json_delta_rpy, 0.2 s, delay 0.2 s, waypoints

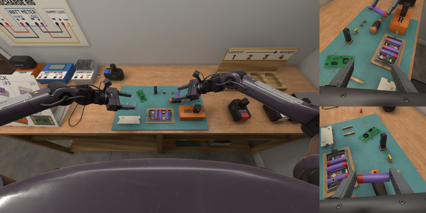R 544 -111 996, 22 75 -62, 96 -28 1, 64. L 472 152 1021, 27 -74 -61, -94 -34 0, 73. Base. Head 0 58. Camera 125 0 1529, 53 0 -85, 0 -100 0

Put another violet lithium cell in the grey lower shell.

{"right": {"position": {"x": -69.8, "y": 70.2, "z": -10.0}, "rotation": {"roll": -3.3, "pitch": 1.7, "yaw": 9.8}, "grip": 0.53}, "left": {"position": {"x": 0.1, "y": 0.0, "z": 0.0}}, "base": {"forward": -0.2, "left": 0.0, "turn_left": 0.0}, "head": {"pan": -0.1, "tilt": -0.1}}
